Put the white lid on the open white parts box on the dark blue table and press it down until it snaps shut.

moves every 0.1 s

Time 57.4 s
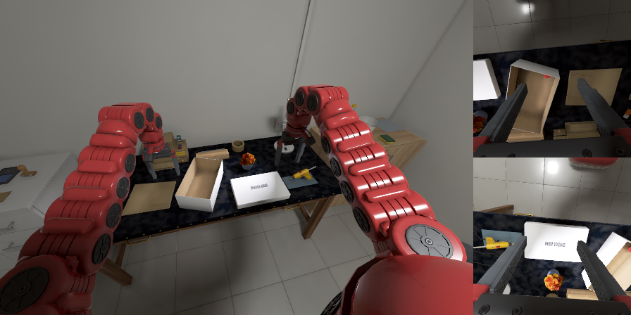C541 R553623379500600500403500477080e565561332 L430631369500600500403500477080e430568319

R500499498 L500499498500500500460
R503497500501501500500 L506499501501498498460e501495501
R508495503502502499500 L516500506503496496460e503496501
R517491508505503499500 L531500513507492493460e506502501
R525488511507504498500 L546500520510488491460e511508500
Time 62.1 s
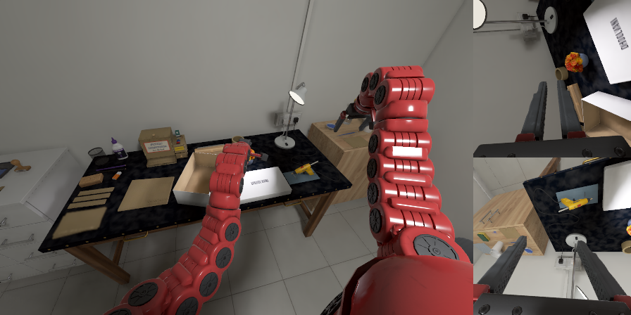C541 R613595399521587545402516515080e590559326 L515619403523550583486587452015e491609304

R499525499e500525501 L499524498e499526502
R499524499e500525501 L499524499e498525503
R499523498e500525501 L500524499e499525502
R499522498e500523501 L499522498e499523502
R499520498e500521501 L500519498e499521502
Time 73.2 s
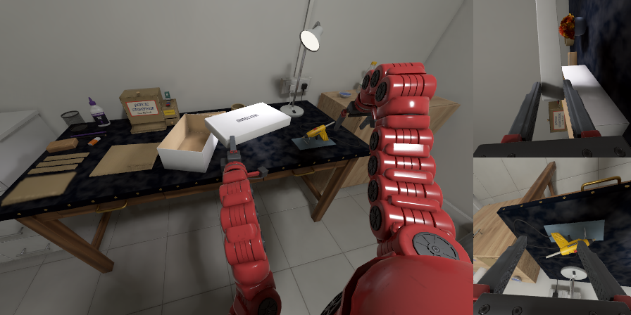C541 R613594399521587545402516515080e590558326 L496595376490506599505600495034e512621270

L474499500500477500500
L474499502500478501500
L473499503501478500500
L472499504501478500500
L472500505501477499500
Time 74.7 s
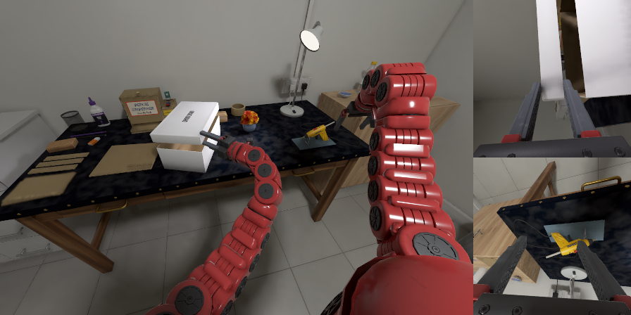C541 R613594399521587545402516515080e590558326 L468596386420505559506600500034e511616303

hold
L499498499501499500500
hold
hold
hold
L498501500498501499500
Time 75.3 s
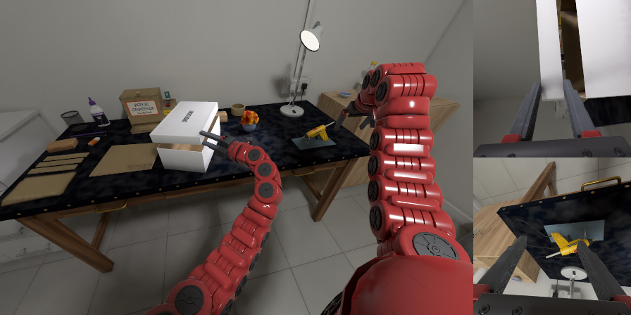C541 R613594399521587545402516515080e590558326 L468596386419505559506600500034e511616304

L498505501495502498500
L497511501
L498514500
L501511497
L504506494
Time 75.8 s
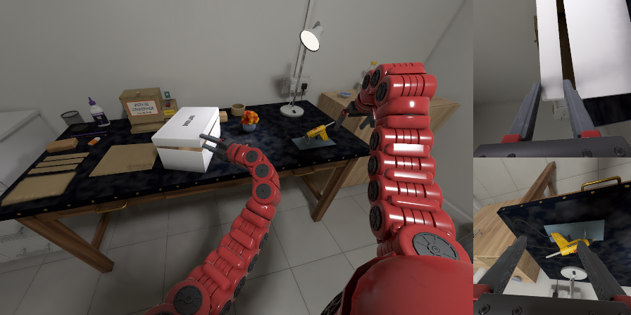C541 R613594399521587545402516515080e590558326 L467600386420509560508600495034e510617303

L505501492
L504500492
L501499493501499498500
L500500495502499496500
L499502496503500496500
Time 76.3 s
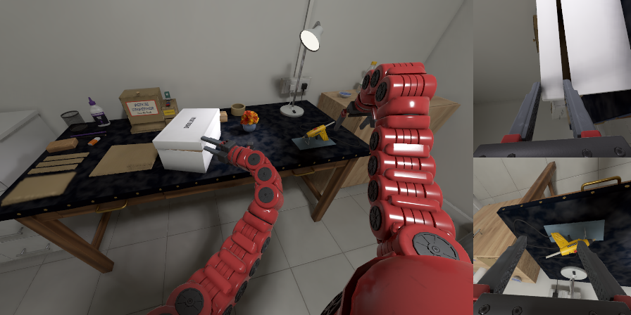C541 R613594399521587545402516515080e590558326 L469601384420510559510599496034e511618302

L500505496504500498500
L501509497503500501500
L502512498502500505500
L502514499501500507500
L502516499501500507500
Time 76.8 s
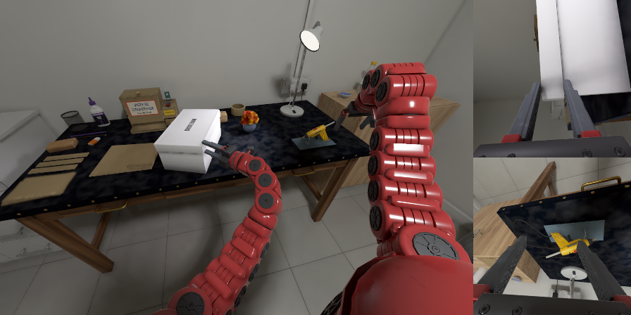C541 R613594399521587545402516515080e590558326 L469605383420506560507600500034e511623300

L501515499
L499514499501500502500
L499512499
L499510499
L499506499
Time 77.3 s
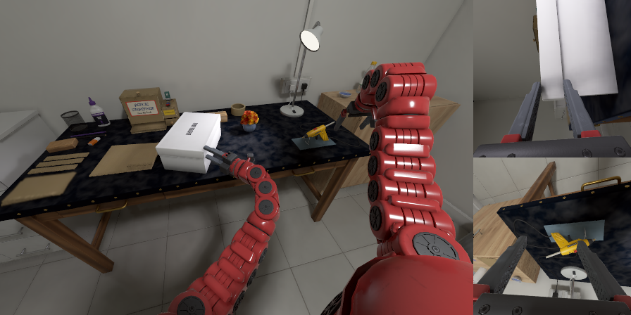C541 R613594399521587545402516515080e590558326 L470611383420502560504600501034e510628299

hold
hold
hold
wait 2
L500499499500500500517
hold
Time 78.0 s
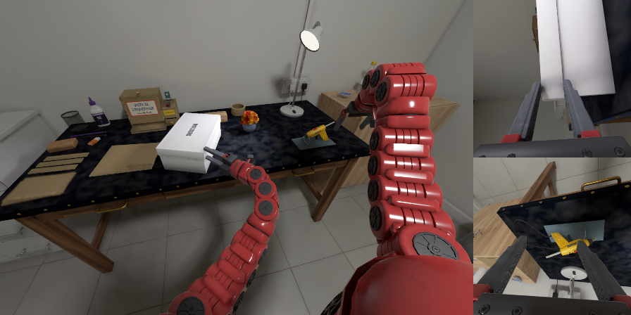C541 R613594399521587545402516515080e590558326 L470612383420502560503600501034e509629298

hold
hold
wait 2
L503499499
L510499498
L512488498498503498500
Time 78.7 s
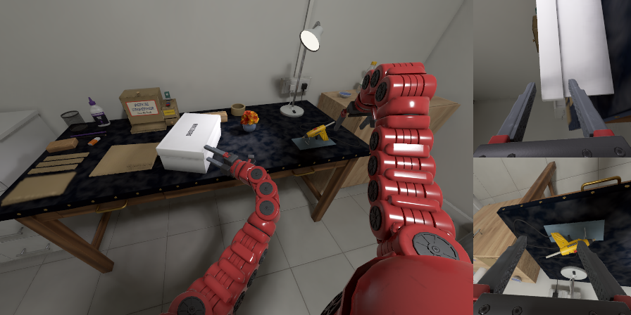C541 R613594399521587545402516515080e590558326 L471612383420502560503600501051e510628298

L508468499495507496500
L500452503492511493500
L494445507490513492500
L488455517489514492500
L479472531489515493500
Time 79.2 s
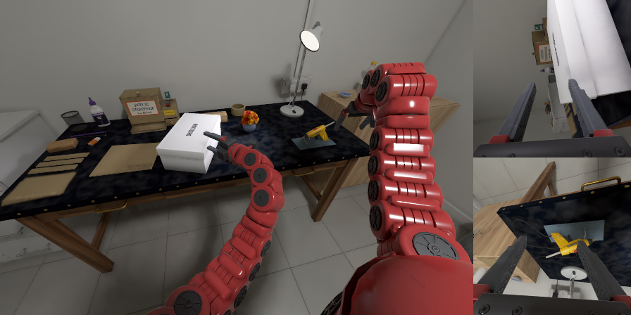C541 R613594399521587545402516515080e590558326 L472596386430517570512599488051e510615300

L471487543489515493500
L467497551489515492500
L465500553489515492500
L466500553489515492500
L466501552489516492500e428458535
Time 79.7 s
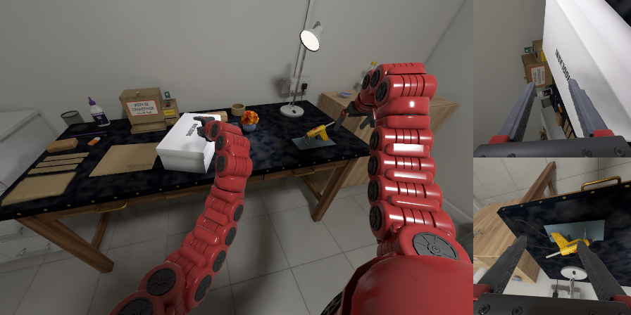C541 R613594399521587545402516515080e590558326 L459594407448535578518593469051e490600315

L467502552489516491500e423451533
L470508543490514492500
L477516529493510493500
L486522515496507495500
L494522506
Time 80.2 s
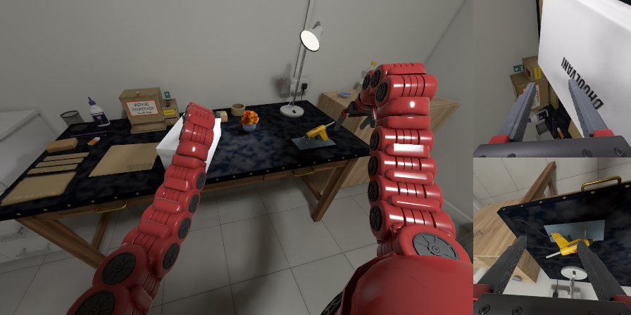C541 R613594399521587545402516515080e590558326 L448598423465549579519587455051e467586324

L497521502
L499519500
L499519499
hold
L499517500
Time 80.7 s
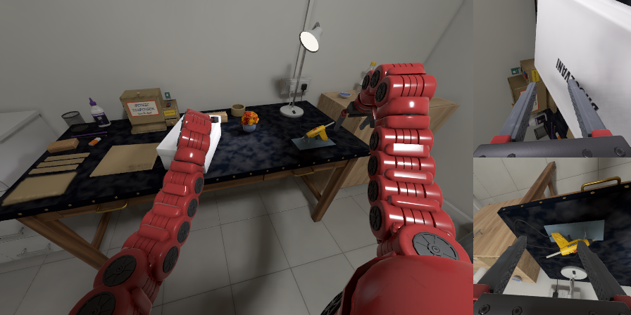C541 R613594399521587545402515515080e590559327 L448601425467548581519588456049e466591325

hold
hold
L498497501
L500478498497499499531
L505465484
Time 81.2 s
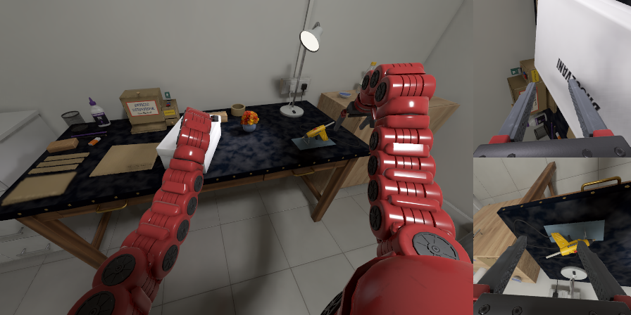C541 R613594399521587545402516515080e590558326 L448600424467549580519587454051e466588325

L513455467
L518455454500500500500
L519460452e523489481
R499499499 L516469459
L511477467
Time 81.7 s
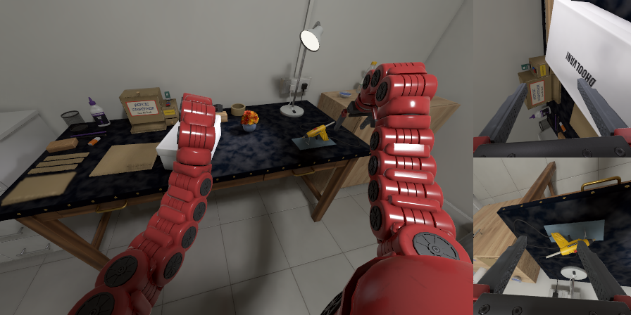C541 R613594399521587545402515515080e590558326 L454583408467549581519587455080e474583318

L506485479
hold
hold
L500499498
hold
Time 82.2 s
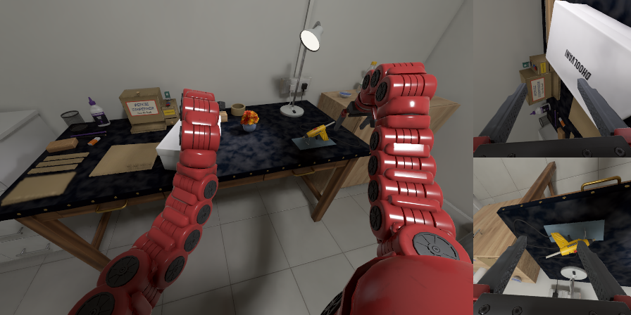C541 R613594399521587545402516515080e590558326 L456579404467550580520587454080e477581315

hold
hold
hold
hold
hold
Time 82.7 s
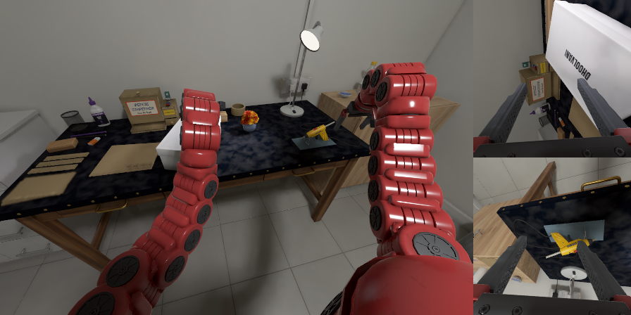C541 R613594399521587545402516515080e590558326 L456579403466550580520587454080e477581315

hold
hold
hold
hold
hold
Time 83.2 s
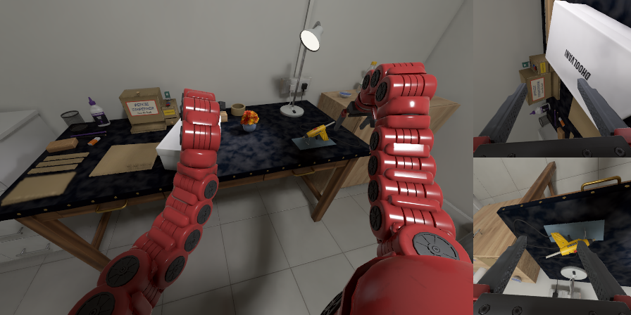C541 R613594399521587545402516515080e590558326 L456579403466550580520587454080e477581315

done
